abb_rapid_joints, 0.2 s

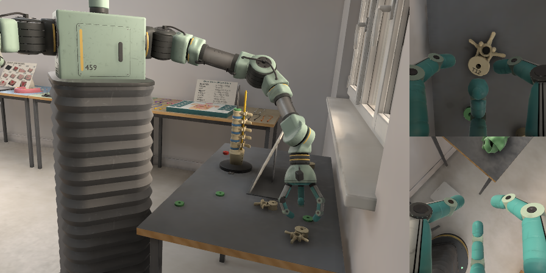R joints 87 59 -66 123 107 -122 -138, 528 -324 435, 58 -14 -80, -48 -85 -20, 44, tips 0 -30 147, 26 15 147, -26 15 147. L joints 75 54 -118 63 121 -32 82, 574 467 61, 37 -14 -92, -26 -97 4, 48, tips 0 32 139, 38 -22 146, 18 11 95. Torso joints 446. Base. Camera 1250 -224 523, -86 45 -25, 45 89 5
T_ROB_R: MoveAbsJ [87.4,59.4,-66.3,123.3,106.7,-122.1,-138.2], vmax, fine, tool0;
T_ROB_R: g_MoveTo 44.0;
T_ROB_R: Set_thumb [0.0,-30.1,146.5];
T_ROB_R: Set_index [25.8,14.9,146.6];
T_ROB_R: Set_middle [-26.1,15.1,146.7];
T_ROB_L: MoveAbsJ [74.7,53.8,-118.2,62.8,121.2,-31.9,81.7], vmax, fine, tool0;
T_ROB_L: g_MoveTo 48.2;
T_ROB_L: Set_thumb [0.0,32.2,139.1];
T_ROB_L: Set_index [37.8,-21.7,146.2];
T_ROB_L: Set_middle [17.6,10.6,95.4];
Set_torso [446.1];
Set_base [0.0,0.0,0.0];

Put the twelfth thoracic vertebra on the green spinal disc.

T_ROB_R: Set_thumb [0.0,-29.9,146.6];
T_ROB_R: Set_index [25.8,14.8,146.5];
T_ROB_R: Set_middle [-26.4,15.5,146.9];
T_ROB_L: MoveAbsJ [69.7,52.2,-115.1,58.4,123.0,-30.4,76.8], vmax, fine, tool0;
T_ROB_L: g_MoveTo 48.5;
T_ROB_L: Set_thumb [0.0,32.1,139.1];
T_ROB_L: Set_index [37.9,-21.9,146.2];
T_ROB_L: Set_middle [17.5,10.6,95.4];
Set_base [0.0,0.2,0.0];
